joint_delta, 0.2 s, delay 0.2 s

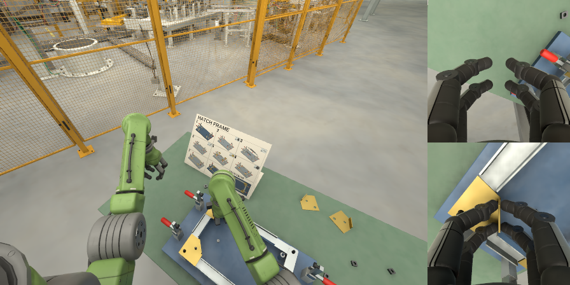R joints -31 -13 47 77 52 -138 -113, 420 1 946, 3 1 -100, -96 -28 -4, 2, tips 19 -8 147, 18 10 146, -18 9 146, -18 -8 146. L joints 10 -7 86 32 59 -147 136, 522 275 1075, -1 0 -100, -5 -100 0, 17, tips 18 17 146, 18 -17 146, -18 -16 146, -18 17 146. Torso joints 824. Base. Camera 115 6 1674, 71 4 -70, 6 -100 0

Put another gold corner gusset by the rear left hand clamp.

R502493525496519474519517t500491500i500507500m500509500r500491500 L500499501500500500500501t500501500i500499500m500499500r500500500 B500500500
